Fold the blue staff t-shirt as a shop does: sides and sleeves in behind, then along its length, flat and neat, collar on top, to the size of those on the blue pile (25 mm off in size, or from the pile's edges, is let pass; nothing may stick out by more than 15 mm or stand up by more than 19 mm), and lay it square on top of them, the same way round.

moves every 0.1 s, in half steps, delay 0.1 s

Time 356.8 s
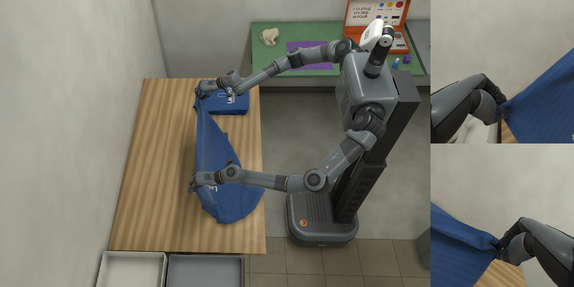C556 R461874578456590500410456501000t515539624i524552625m506550626r487548621e589829604 L460879445457590500590543499002t515464624i524446625m506445626r487453621e586828420

hold
hold
hold
hold
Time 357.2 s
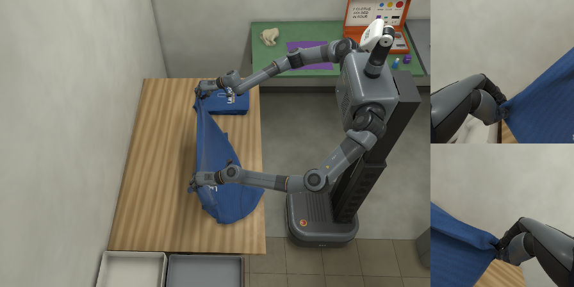C556 R461874578456590500410456501000t515539624i524552625m506550626r487548621e589829603 L460879445456590501590544499002t515464624i524446625m506445626r487453621e586828420

hold
hold
hold
hold
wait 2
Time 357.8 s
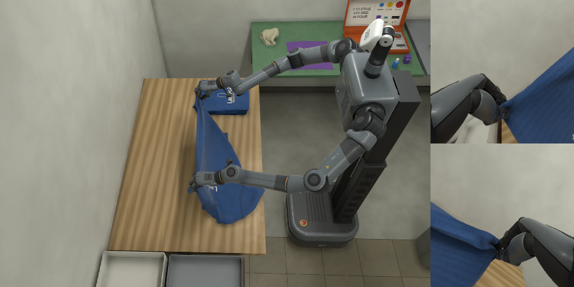C556 R461874578456590500410456501000t515539624i524552625m506550626r487548621e589829603 L460879445456590501590544499002t515464624i524446625m506445626r487453621e586828420

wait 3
R502500504 L502502497
R503500502 L503502495 B501500500
R505500503 L505500496 B502500500
R507500504 L508500495 B504500500
R510502503 L510502494 B505500500
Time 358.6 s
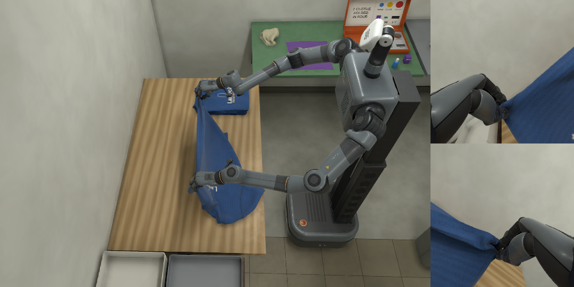C556 R461874578456590500410456501000t515539624i524552625m506550626r487548621e589829604 L460879445456590501590544499002t515464624i524446625m506445626r487453621e587828420

R512502503 L512502496 B506500500
R514502504 L514502497 B507500500
R515500502 L517502494 B508500500
R518500501 L519502495 B508500500
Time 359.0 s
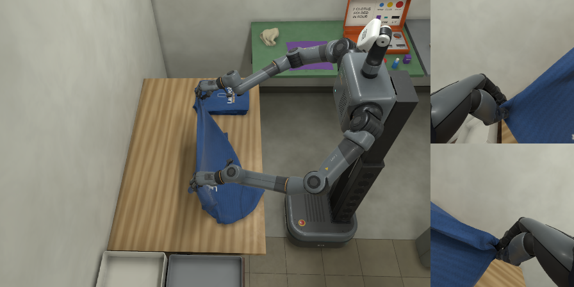C556 R461874578456590500410456501000t515539624i524552625m506550626r487548621e588830606 L460879446456590501590544499002t515464624i524446625m506445626r487453621e586828418

R521502503 L519500495 B509500500
R524500503e515498521 L522500494e514496480 B511500500
R524500503 L525502494 B512500500
R524502503 L525502494 B513500500
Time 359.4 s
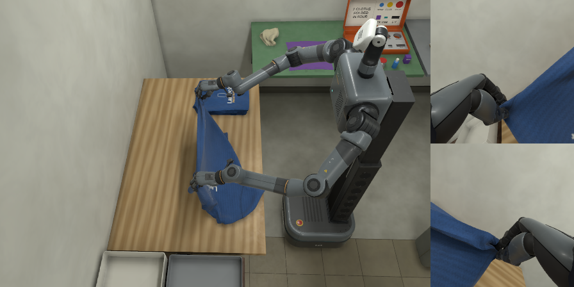C556 R461874578456590500410456501000t515539624i524552625m506550626r487548621e588830609 L460879445456590500590544499002t515464624i524446625m506445626r487453621e585829414

R527502502 L527502493 B513500500
R529502501 L529500494 B514500500
R531500502 L531502495 B514500500
R533502503 L533500496 B515500500
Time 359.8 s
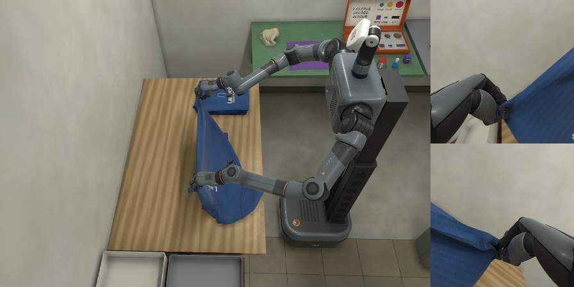C556 R461874578456590500410456501000t515539624i524552625m506550626r487548621e586831613 L460879445456590501590544499002t515464624i524446625m506445626r487453621e584829410

R533502503 L534502494 B516500500
R533502503 L532502493 B516500500
R532502501 L534504494 B516500500
R534500502 L536502494 B517500500
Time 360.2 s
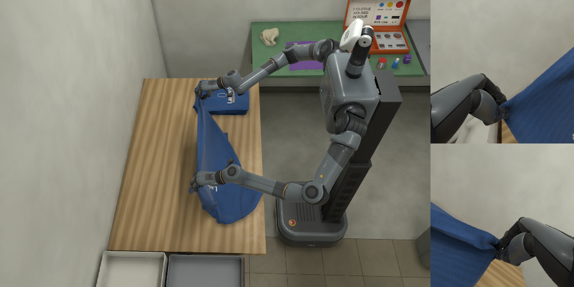C556 R462874578456590500410456501000t515539624i524552625m506550626r487548621e585832617 L461879446456590501590544499002t515464624i524446625m506445626r487453621e583829407

R537500501 L536500494e526492480 B517500500
R537502501 L536502494 B517500500
R536502503 L536502494 B517500501
R536502503e526494518 L536502494 B517500501
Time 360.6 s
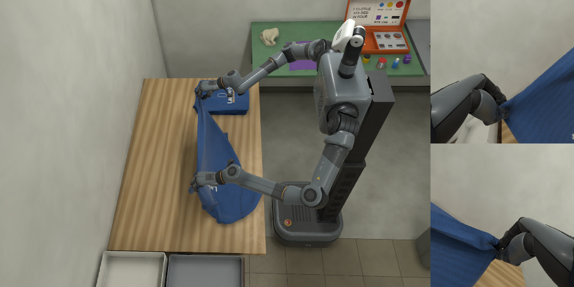C556 R462874578456590500410456501000t515539624i524552625m506550626r487548621e584833620 L461879445456590501590544499002t515464624i524446625m506445626r487453621e582828403

R536502503 L534502494 B517500500
R536502503 L534502494 B517500500
R534500502 L535502495 B517500500
R534500502 L535502495 B517500500
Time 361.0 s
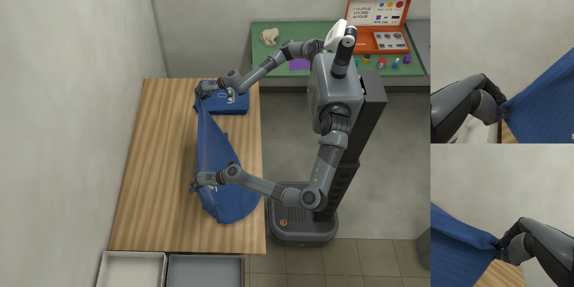C556 R462874578456590500410456501000t515539624i524552625m506550626r487548621e582832624 L461879445456590501590544499002t515464624i524446625m506445626r487453621e580828401

R532502501 L534500494 B516500500
R532502501 L532502493 B515500500
R531502502 L532502493e522490487 B515500500
R531500502 L531500495 B514500500
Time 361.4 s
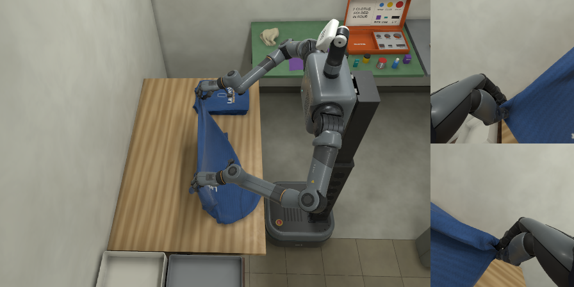C556 R462874578456590500410456501000t515539624i524552625m506550626r487548621e581832626 L461879445456590500590544499002t515464624i524446625m506445626r487453621e579827398

R529500501 L528502496 B514500500
R527502502 L526502495 B513500500
R524502503 L525502494 B512500500
R522502502e515490509 L522500494 B511500500
